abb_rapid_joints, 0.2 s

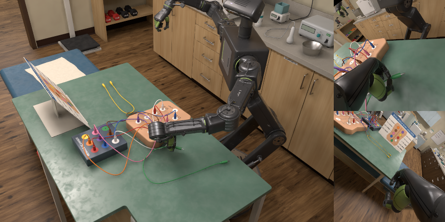R joints 82 91 -60 101 110 -78 -23, 403 -429 1109, -1 1 -100, 81 58 0, 11, tips 17 28 107, 17 66 108, 6 43 74, -10 40 66, -21 39 60. L joints 76 62 -80 61 118 -105 -100, 414 428 932, -20 6 -98, 27 96 0, 0, tips 17 -37 106, 19 -52 108, 7 -43 64, -10 -40 57, -21 -40 52. Torso joints 429. Base. Camera 550 1476 1989, -7 -78 -62, -100 9 1
T_ROB_R: MoveAbsJ [82.2,90.5,-60.2,100.8,109.6,-77.7,-23.0], vmax, fine, tool0;
T_ROB_R: g_MoveTo 11.3;
T_ROB_R: Set_thumb [17.2,28.4,106.7];
T_ROB_R: Set_index [17.5,66.0,107.7];
T_ROB_R: Set_middle [6.1,43.4,74.0];
T_ROB_R: Set_ring [-9.9,40.4,66.3];
T_ROB_R: Set_little [-21.0,39.1,59.6];
T_ROB_L: MoveAbsJ [75.6,61.6,-79.6,61.0,118.3,-105.1,-99.8], vmax, fine, tool0;
T_ROB_L: g_MoveTo 0.0;
T_ROB_L: Set_thumb [17.2,-36.9,106.4];
T_ROB_L: Set_index [19.0,-51.9,108.1];
T_ROB_L: Set_middle [6.7,-43.5,64.3];
T_ROB_L: Set_ring [-9.7,-40.4,57.5];
T_ROB_L: Set_little [-21.2,-40.0,52.1];
Set_torso [429.2];
Set_base [0.0,0.0,0.0];

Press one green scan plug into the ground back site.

T_ROB_R: Set_thumb [17.1,28.1,106.4];
T_ROB_R: Set_index [17.1,66.5,107.7];
T_ROB_R: Set_middle [5.8,43.8,73.5];
T_ROB_R: Set_little [-21.2,39.2,59.5];
T_ROB_L: MoveAbsJ [75.6,61.5,-79.6,60.8,118.3,-105.2,-99.7], vmax, fine, tool0;
T_ROB_L: g_MoveTo 0.1;
T_ROB_L: Set_thumb [17.7,-43.1,103.7];
T_ROB_L: Set_index [20.5,-45.7,104.5];
T_ROB_L: Set_middle [6.7,-44.5,63.0];
T_ROB_L: Set_ring [-9.7,-40.8,57.1];
T_ROB_L: Set_little [-21.2,-41.1,51.0];
Set_base [-0.1,0.1,0.0];
